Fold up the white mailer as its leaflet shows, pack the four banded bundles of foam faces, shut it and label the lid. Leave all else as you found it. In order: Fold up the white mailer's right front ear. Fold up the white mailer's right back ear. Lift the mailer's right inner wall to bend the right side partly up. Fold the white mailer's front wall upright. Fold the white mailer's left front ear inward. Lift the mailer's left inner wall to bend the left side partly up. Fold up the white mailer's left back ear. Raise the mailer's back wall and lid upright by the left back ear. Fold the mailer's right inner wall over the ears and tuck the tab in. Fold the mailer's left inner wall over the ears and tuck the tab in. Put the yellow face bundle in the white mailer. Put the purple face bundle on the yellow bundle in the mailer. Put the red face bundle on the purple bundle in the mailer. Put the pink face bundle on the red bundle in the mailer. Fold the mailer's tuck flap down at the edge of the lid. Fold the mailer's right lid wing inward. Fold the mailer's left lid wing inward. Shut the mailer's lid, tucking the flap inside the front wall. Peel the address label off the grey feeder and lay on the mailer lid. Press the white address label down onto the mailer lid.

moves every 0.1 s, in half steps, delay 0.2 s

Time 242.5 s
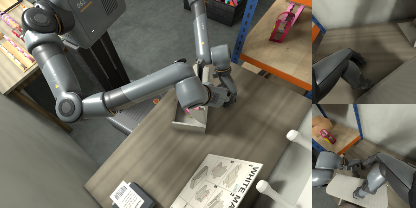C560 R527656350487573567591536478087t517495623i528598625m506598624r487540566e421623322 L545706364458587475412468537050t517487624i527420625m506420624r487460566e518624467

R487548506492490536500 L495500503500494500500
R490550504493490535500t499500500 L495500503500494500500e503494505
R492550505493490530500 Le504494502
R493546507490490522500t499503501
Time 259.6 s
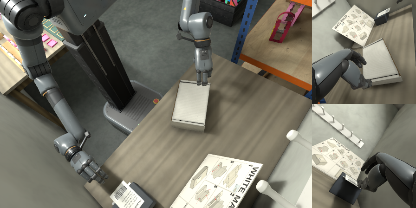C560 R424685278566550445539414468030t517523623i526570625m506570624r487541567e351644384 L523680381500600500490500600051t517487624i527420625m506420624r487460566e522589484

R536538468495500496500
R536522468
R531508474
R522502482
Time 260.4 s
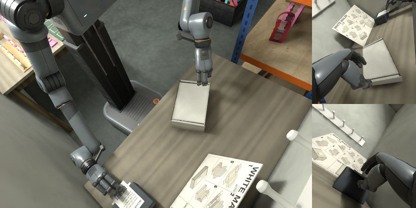C560 R435695269569544442534410472030t517523623i526570625m506570624r487541567e367649370 L523680381500600500490500600051t517487624i527420625m506420624r487460566e522589484

hold
Rt500504500i500495500m500496500
hold
Rt500504500m500495500
Rt500504500i500495500m500495500
Ri500495500m500496500
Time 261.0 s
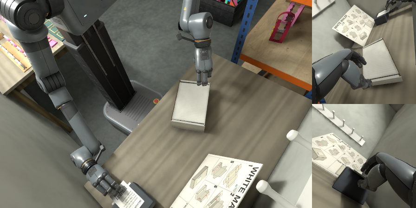C560 R435695268568544442534410472025t517526623i525567625m506568624r487541567e368649369 L523680381500600500490500600051t517487624i527420625m506420624r487460566e522589484

Rt500503500i500495500m500495500
Rt500503500i500495500m500495500
Rt500503500i500495500m500495500
Rt500504500i500495500m500495500
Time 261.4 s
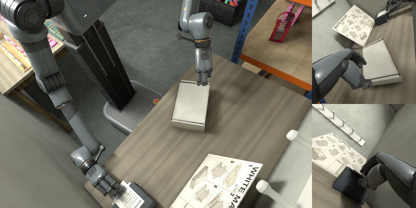C560 R435695268568544442534410472017t517529623i525562625m506563624r487541567e368649369 L523680381500600500490500600051t517487624i527420625m506420624r487460566e522589484

Rt500504500i499495500m500495500
Rt500504500i499494500m500495500
Rt500504500i500500499m500499500
Rt500504500i500501499m500501499
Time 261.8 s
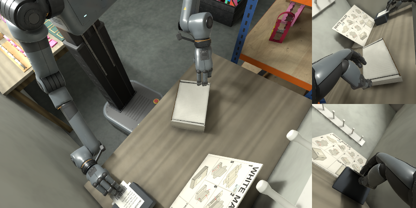C560 R435695268568544442534410472006t517534623i524556625m506556625r487541567e368649369 L523680381500600500490500600051t517487624i527420625m506420624r487460566e522589484

Rt500504500
Rt500504500
Rt499500500
Rt500505498i500496499m500497499r500500499
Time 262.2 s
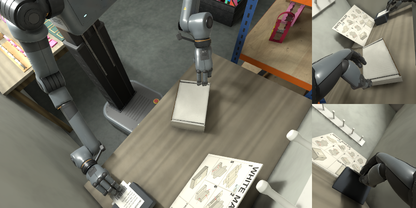C560 R435695268568544442534410472002t517538623i524556625m506557624r487541567e368649369 L523680381500600500490500600051t517487624i527420625m506420624r487460566e522589484

Rt501510496i499493498m500494498r500500497
Rt502514495i499492497m500492497
Rr500500497
Rr500500497
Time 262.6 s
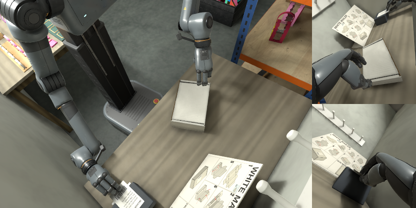C560 R435695268569544442534410472000t517539623i524556625m506556624r487541566e368649369 L523680381500600500490500600051t517487624i527420625m506420624r487460566e522589484

Ri499492497r500500497
Rr500500497
Rr500500497
hold
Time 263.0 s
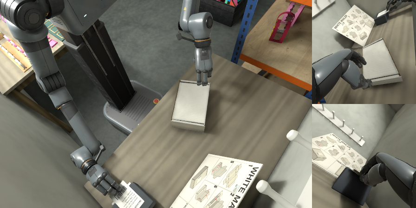C560 R435695268569544442534410472000t517541623i524555624m506556624r487541562e368649369 L523680381500600500490500600051t517487624i527420625m506420624r487460566e522589484

R498498504r500501497
R494488506
R489474509
R483454515m500493497r500501499
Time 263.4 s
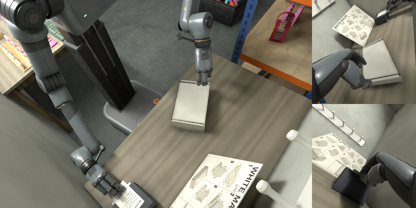C560 R435694268569544442534410472000t517541623i524555624m506555624r487541559e367649370 L523680381500600500490500600051t517487624i527420625m506420624r487460566e522589484

R486430516
R494410509
R514412515499498498500
R542432533499494498500
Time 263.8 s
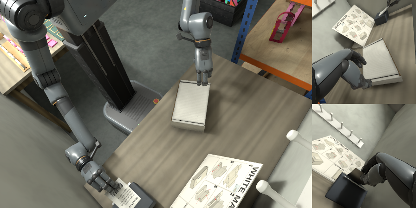C560 R433685271568545442534410472000t517542622i524554624m506554624r486542557e361648375 L523680381500600500490500600051t517487624i527420625m506420624r487460566e522589484

R567458550500490500500 L501502502
R579478559500488500500
R583492561499488498500
R583496561499488498500
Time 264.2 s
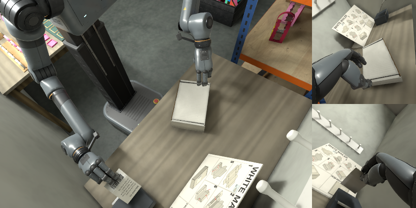C560 R440670277571545445535410473000t517542622i524554624m506554624r486542557e356647382 L523680381500600500490500600051t517487624i527420625m506420624r487460566e522589484

R583496561502488499500
R583496561500488500500
R580496561500488500500 L499500498
R582494562500488500500
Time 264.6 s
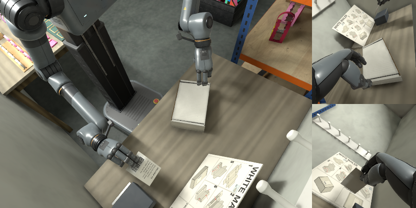C560 R456669289575544450537410476000t517542622i524554624m506554624r486542557e361649385 L523680382500600500490500600051t517487624i527420625m506420624r487460566e522589484

R576496556500488500500
R563496548500490500500
R540498529500494500500
R517498513
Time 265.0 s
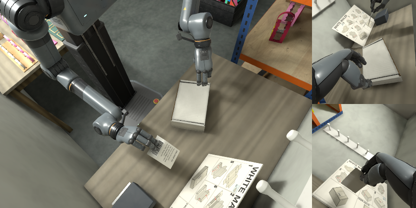C560 R476668304579544458539410479000t517542622i524554624m506554624r486542557e368650388 L523680381500600500490500600051t517487624i527420625m506420624r487460566e522589484

hold
hold
hold
hold
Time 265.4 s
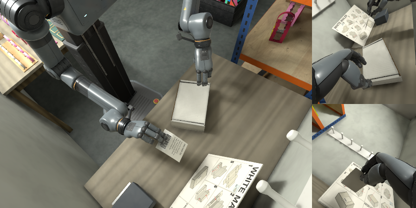C560 R481667308580544459539410480000t517542622i524554624m506554624r486542557e370651388 L523680381500600500490500600051t517487624i527420625m506420624r487460566e522589484

hold
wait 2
R511502521500496500500
R525502548500492500500
R540502572500490500500
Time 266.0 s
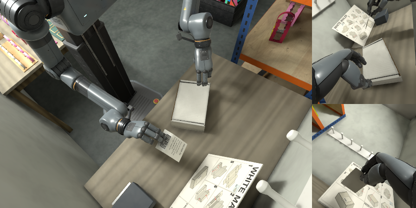C560 R481667308580544460539410480000t517542622i524554624m506554624r486542557e370651388 L523680381500600500490500600051t517487624i527420625m506420624r487460566e522589484

R546502585500488500500e516500533
R549502590500486500500
R550504591500486500500
R552504590500486500500 L500498500
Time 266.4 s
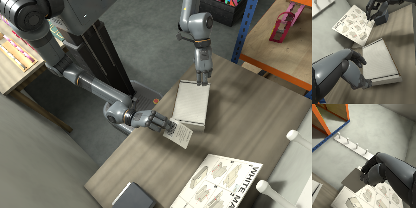C560 R489668322583544465541410483000t517542622i524554624m506554624r486542557e371651393 L523680381500600500490500600051t517487624i527420625m506420624r487460566e522589484

R551504589500486500500e506500506
R552504590500486500500e502500496
R546510585500486500500e507502496
R533528560e511502495
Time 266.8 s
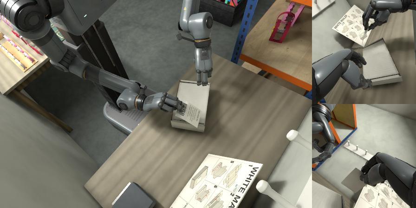C560 R500669342586544474542410487000t517542622i524554624m506554624r486542557e374651398 L523680381500600500490500600051t517487624i527420625m506420624r487460566e522589484

R515544531500496500500e510504489
R503544512e504504483
R494540501e500502486
R487534501e496500493
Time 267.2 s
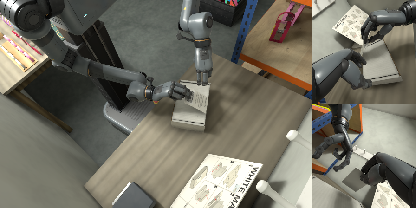C560 R507674355587544479543410490000t517542622i524554624m506554624r486542557e376651397 L523680382500600500490500600051t517487624i527420625m506420624r487460566e522589484

R482530504e492500498
R480530506e490500499
R482530504e494498499
R485526502t503510497i499492497e497498499
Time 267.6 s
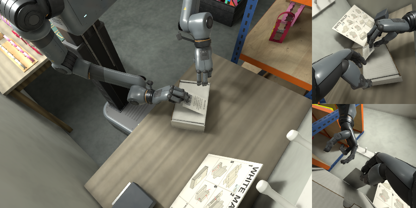C560 R505682356588544479543410490000t517542622i524554624m506554624r486542557e376651395 L523680381500600500490500600051t517487624i527420625m506420624r487460566e522589484

R489522502e499500498
R494516501e501502497
R498510501e502500499
Re502500499
